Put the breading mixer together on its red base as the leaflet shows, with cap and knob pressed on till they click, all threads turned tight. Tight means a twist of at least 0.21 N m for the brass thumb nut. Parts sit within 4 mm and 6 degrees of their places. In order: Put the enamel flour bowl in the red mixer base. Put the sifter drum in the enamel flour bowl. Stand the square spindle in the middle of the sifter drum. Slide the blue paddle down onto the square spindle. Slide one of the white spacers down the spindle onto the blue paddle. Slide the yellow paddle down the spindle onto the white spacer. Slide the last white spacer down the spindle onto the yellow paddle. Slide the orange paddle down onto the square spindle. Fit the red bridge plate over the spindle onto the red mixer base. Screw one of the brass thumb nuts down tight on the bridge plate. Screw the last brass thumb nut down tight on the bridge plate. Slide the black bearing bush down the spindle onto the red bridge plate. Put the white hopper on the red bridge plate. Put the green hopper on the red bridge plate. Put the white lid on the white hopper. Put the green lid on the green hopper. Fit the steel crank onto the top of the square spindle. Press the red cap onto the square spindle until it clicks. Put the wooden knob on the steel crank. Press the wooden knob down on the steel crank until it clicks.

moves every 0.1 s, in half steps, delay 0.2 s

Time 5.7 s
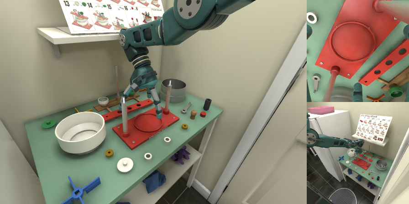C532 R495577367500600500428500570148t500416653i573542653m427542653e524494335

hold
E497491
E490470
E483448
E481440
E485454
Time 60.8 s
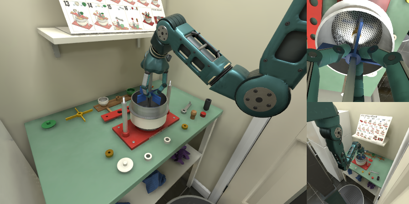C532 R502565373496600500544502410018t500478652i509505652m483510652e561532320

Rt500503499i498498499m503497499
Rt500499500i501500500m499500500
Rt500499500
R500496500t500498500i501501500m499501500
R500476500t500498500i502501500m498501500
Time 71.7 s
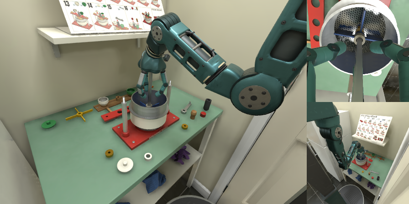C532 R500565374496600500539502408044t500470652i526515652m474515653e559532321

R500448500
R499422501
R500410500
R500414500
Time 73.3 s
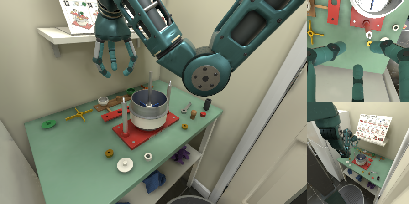C532 R469540355501600506539505408044t500470652i527515652m474515653e527523325

R451510478503500500500
R475504488
R490500496
hold
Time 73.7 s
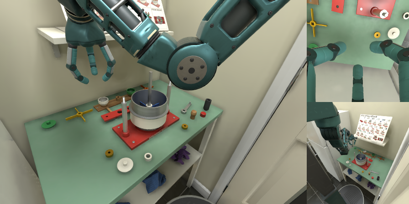C532 R458542350502600508538507408044t500470652i527515652m474515653e520519323

hold
hold
R501506501
R500514500e500516500
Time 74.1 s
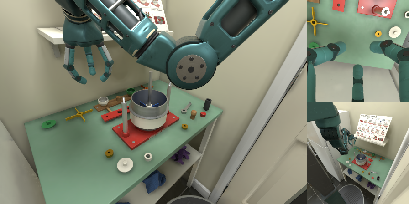C532 R458541350501600508538507408044t500470652i527515652m474515653e520519323

R501526499e500528500
R501534499e500538500
R500542500e500540500
R500552500e503546500
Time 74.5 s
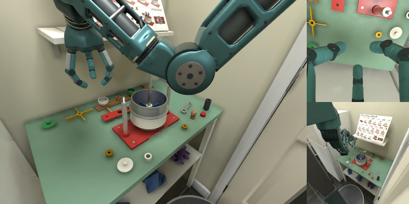C532 R458546350501600508538507408044t500470652i527515652m474515653e520524323

R500554500e504546499
R500548500e503544500
R500542500e500542500
R501542501e500542500
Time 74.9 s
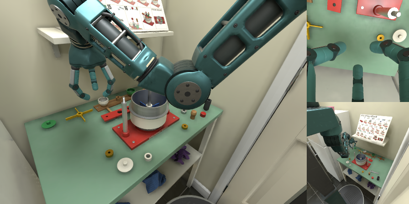C532 R458557350502600508538506408044t500470652i527515652m474515653e520533323

R501542501e500542500
R500540500e500542500
R500542500e500542500
R500542500e500542500
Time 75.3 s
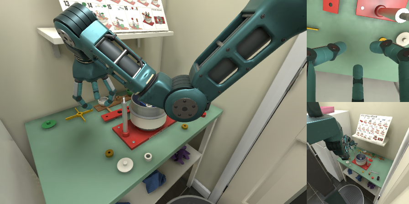C532 R458566350501600508538506408044t500470652i527515652m474515653e521542323

R500540500e499542501
R500540500e497542500
R500542500e500544500
R500544500e500544500
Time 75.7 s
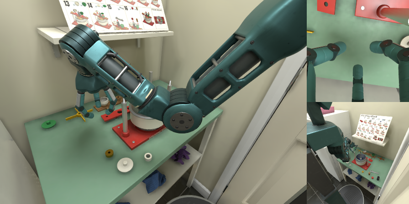C532 R458575350501600508538507408044t500470652i527515652m474515653e520551323

R500544500e500544500
R500542500e500542500
R500542500e500542500
R500542500e500542500
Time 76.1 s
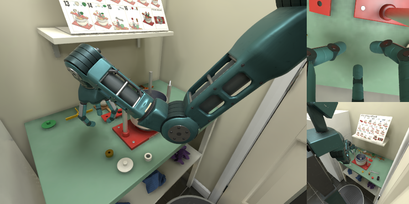C532 R458584350501600508538507408044t500470652i527515652m474515653e521560323

R500542500e500542500
R500540500e500542500
R500540500e500542500
R500536500e497540500
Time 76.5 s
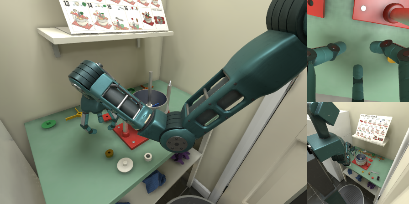C532 R458593350501600508538507408044t500470652i527515652m474515653e521569323

R500526500e494536500
R500516500e496524501
hold
hold
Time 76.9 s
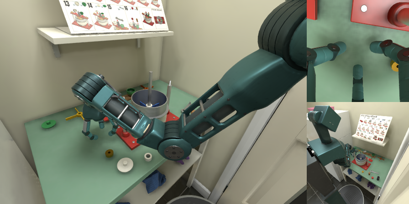C532 R458599350501600508538507408044t500470652i527515652m474515653e520576323

R480498514
R457498528500498497500
R433494543501498496500
R417492553501498496500
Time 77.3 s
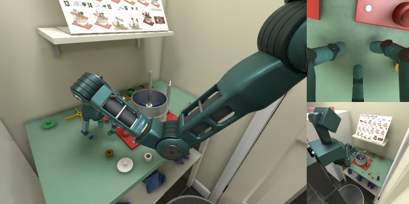C532 R454598353502600508539506408044t500470652i527515652m474515653e516574324

R412490559501498499500
R413490563501496499500
R419494566499494501500
R426498570494492503500
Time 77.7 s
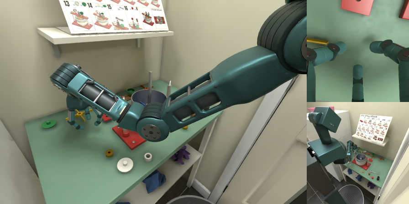C532 R436597365506599508541505409044t500470652i527515652m474515653e502560331

R443506567491492506500
R461510563491492508500
R477512551491492508500
R484508538493492507500
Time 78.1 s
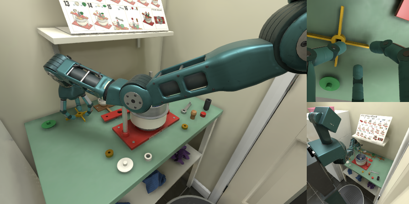C532 R424597378503600503546501411044t500470652i527515652m474515653e493545340

R491504520
hold
hold
hold
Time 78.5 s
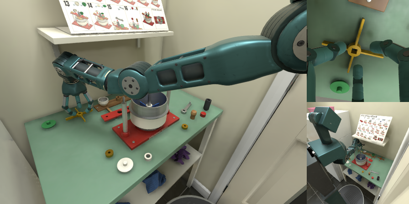C532 R422598383501600500549500413044t500470652i527515652m474515653e492540344

R500514500
R501526501
R500528500
R500522500
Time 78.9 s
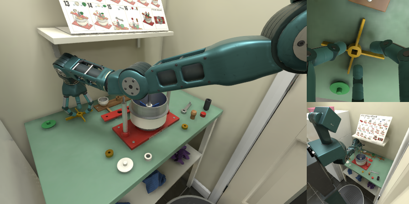C532 R422601383500600500549500413044t500470652i527515652m474515653e492541344

R500512500
hold
hold
Rt500505500i496498500m504498500
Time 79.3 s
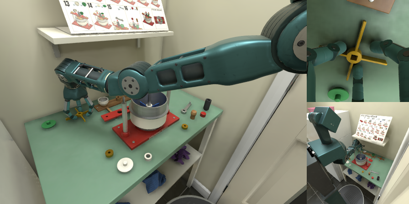C532 R422604383500600500549500413044t500470652i527515652m474515652e492540345

hold
Rt500505500i496498500m504497500
Rt500505500i496498500m504498500
Rt500504500i496498500m504498500
Rt500505500i496498500m504498500
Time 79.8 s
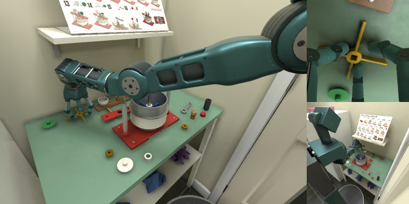C532 R422604383500600500549500413035t500475652i523513652m477513652e492540345

Rt500505500i496498500m504498500
Rt500499500i496498500m504498500
Rt500499500i496498500m500500499
Ri496498500
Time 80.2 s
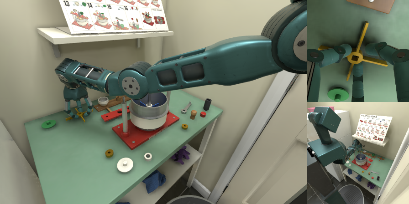C532 R422604383500600500549500413026t500480653i518511652m480511653e492540345

Ri496498500m499500500
Ri496498500
Ri496498500
Ri496498500
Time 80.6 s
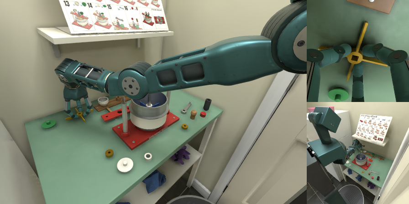C532 R422604383500600500549500413024t500479653i514508652m480512652e492541344

Ri496497500
Rt500504498i495497497m505497498
Rt500511496i489493493m513493494
Rt500516492i482490487m520489489
R500494500t500516493i482490488m520488489
R500478500
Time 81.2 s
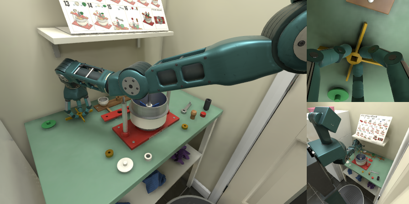C532 R422604383500600500549500413018t500481652i510506652m481511652e492541345

R504468490501502499500t500514493
R512468472504502496500
R525476445507504493500
R535482421509506489500
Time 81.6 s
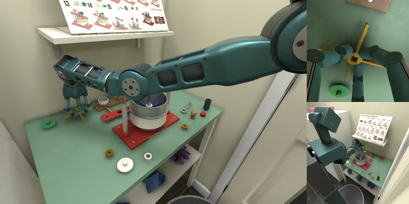C532 R422599382501600501548500412017t500481652i509505651m481511652e493544342

R549488413510506487500
R562490414509506489500
R578494426506506492500
R590498440500504494500
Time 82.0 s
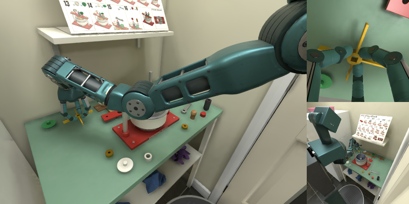C532 R431596366507599507545503411017t500481652i509505651m481511652e498556331

R591500453
R585500461497500500500
R574500470497500500500
R560500478i483491489m521489489
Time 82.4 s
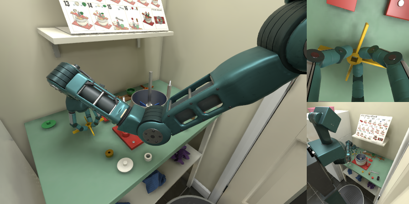C532 R449595354509599508543503410017t500481652i509505651m481511652e511570325

R538500485
R517500494499500499500i483492489m521489489
Ri483492489m521489489
R499500501i483492489m521489489
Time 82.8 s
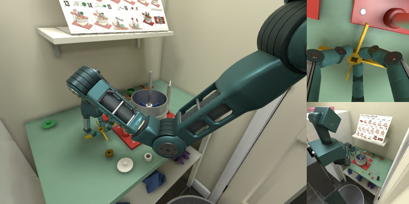C532 R460595350509599507543503410017t500481652i509505651m481511652e517574323

Ri483492489m521489489
R500498500i483492489m521489489
R500490500i483492489e499490501
R500480500i483492489e500480500
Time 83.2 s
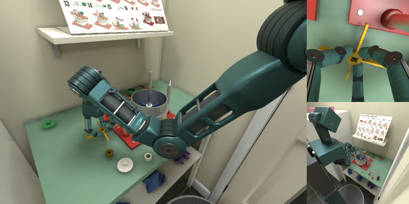C532 R459595350509599507543502410017t500481652i509505651m481511652e516574323

R500470500i483492489e500470500
R500464500i483492490m521489489e500462500
R500454500i483492490m521489489e499456501
R500446500i483493490m521489489e496452501
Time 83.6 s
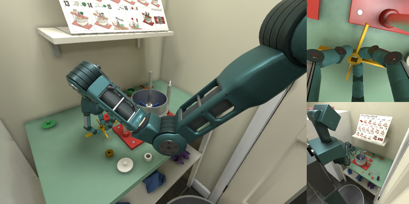C532 R459590350509599507543502410017t500481652i509505651m481511652e516569323

R500448500i483493489m521489488e496454501
R500454500i483493489m521489488e497456500
R501458499i483493489m521489488e500458500
R501456499i483493490m521489489e500456500
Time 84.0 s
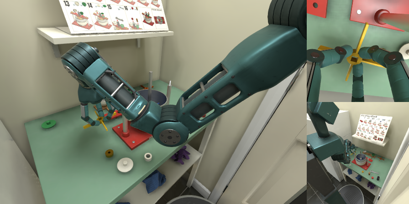C532 R459580350509599507543502410017t500481652i509505651m481511652e516559323

R500456500i483493490m521489489e500456500
R500460500i483493490m521489489e500458500
R500458500i483493490m521489489e499458501
R500458500i483493490m521489489e500458500
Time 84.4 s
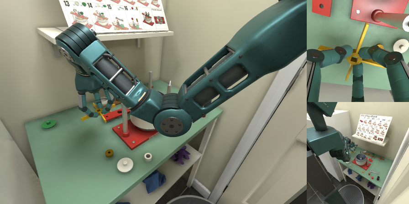C532 R459570350509599507543502410017t500481652i509505651m481511652e516550323

R500460500i483493490m521489489e501458501
R501458501i483493490m521489489e501456501
R501456501i483493490m521489489e500456500
R500454500i483494490m522489488e499456501
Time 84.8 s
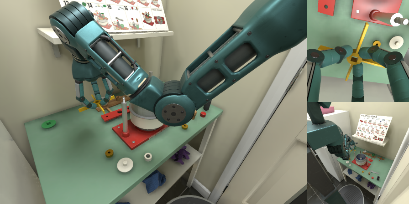C532 R459562350509599507543502410017t500481652i509505651m481511652e516541323

R500456500i483494490m522490488e499456501
R500458500i483494490m522490488e500456500
R500456500i483494490m522490488e500456500
R500458500i483494490m522490488e500458500
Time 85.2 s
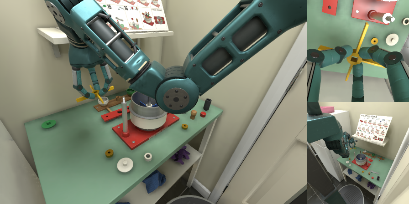C532 R459552350509599507543502410017t500481652i509505651m481511652e516532323

R500458500i483494490m522490488e500458500
R500458500i483494490m522490488e500458500
R500458500i483494490m522490488e500458500
R500460500i483494490m522490488e500458500
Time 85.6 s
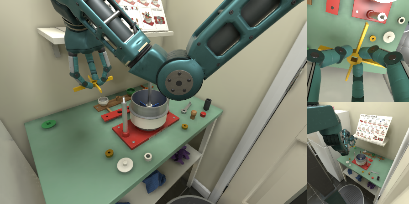C532 R459544350509599507543502410017t500481652i509505651m481511652e516523323

R500468500i483494490m522490488e504460499
R501478499i483494490m522490488e506468500
R501488499i483494490m522490488
Ri483495490m522490488
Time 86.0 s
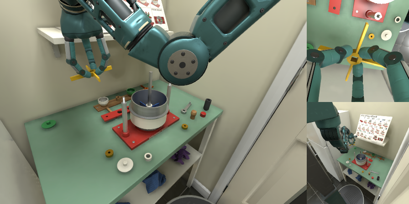C532 R459536350509599507543502410017t500481652i509505651m481511652e516515323

Ri483495490m522490488
R499496501i483495490m522490488
Ri483495490m522490488
Ri483495490m522490488
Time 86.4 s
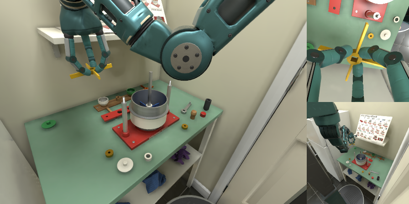C532 R460535350509599507543502410017t500481652i509505651m481511652e516515323

R513498504i483495491m522490488
R532498513499500501500i483495491m522490488
R558500525497500503500i483495491m522490488
R582498535494500503500i483495490m522490488
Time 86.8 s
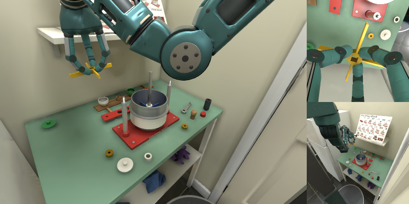C532 R461535351509599507543502410017t500481652i509505651m481511652e518516324

R593498540494498503500i483495490m522490488
R596498546496498504500i483495490m522490488
R591500550496496504500i483495491m522490488
R586502553496496504500i483495491m522490488
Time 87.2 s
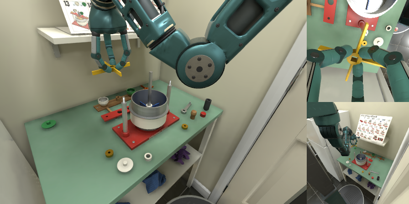C532 R480535359505600503544500410017t500481652i509505651m481511652e531522327

R576502552496496504500t500515493i483495491m522490488
R565502546499496504500i483495490m522490488
R552502536499496504500i483495490m523490488
R538502527i483496491m523490488
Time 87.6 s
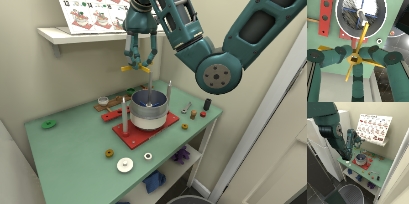C532 R495535368502600500546499411017t500481652i509505651m481511652e542526330

R524500516500498500500i483496491m523490488
R510500507i483496491m523491488
Ri483496491m523491488
Rt500514493i483496491m523490488
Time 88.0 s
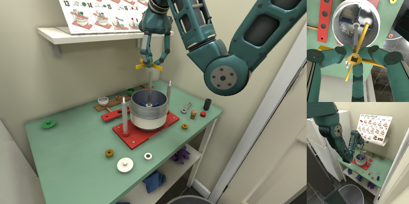C532 R502535373500600500548500412017t500481652i509505651m481511652e546526331

Ri483496491m523490488
R501506501499498501500i483496491m523490488
R501520504499492504500i483496491m523491488
R501530504499492504500i483496491m523491488
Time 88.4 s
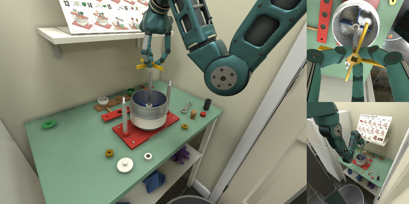C532 R502535373500600500548500412017t500481652i509505651m481511652e546526331

R501526501499494501500i483496491m523490488
R501522501i483496491m523490488
R500524500i483496491m523491488
R499538501501500501500i483496491m523491488
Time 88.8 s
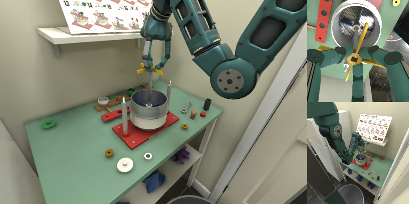C532 R502541374499600499552500415017t500481652i509505651m481511652e550527329

R500558500i483496491m523491488
R501574499i483496491m523491488
R501580499i483496491m523491488
R500570500i483496491m523491487
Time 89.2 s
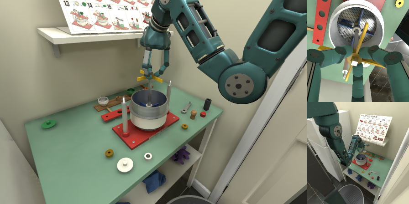C532 R502550374498600499552500415017t500481652i509505651m481511652e556529324

R500556500i483496491m523491487
R500536500i483496491m523491488
R500518500i483496491m523491488
Ri483496491m523491488
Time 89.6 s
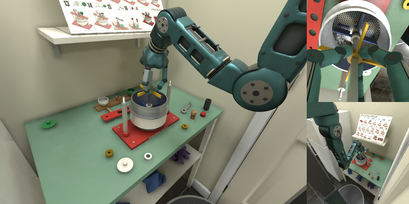C532 R502564374498600499552500415017t500481652i509505651m481511651e561529320

Ri483496491m523491488
Ri483496491m523491488
Rt500507497i491498496m512495495
Rt500499500i499500500m501500500
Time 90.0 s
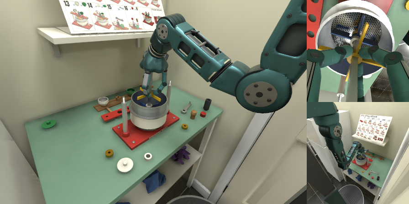C532 R502565374498600499552500415017t500481652i509505651m481511651e561529320

Ri501500500m499500500
Rt500499500i501501500m499501500
R500484500t500499499i502501499m499501499
R500460500t500498499i502501499m498501499
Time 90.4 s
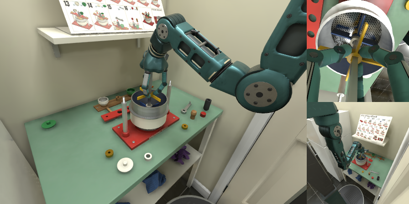C532 R502565374498600499552500415022t500479652i511506652m479512652e561529320

R500432500t500491500i511507500m492504500
R500410500i514508501
R500404500t500494501m495503501
R500414500m500500501
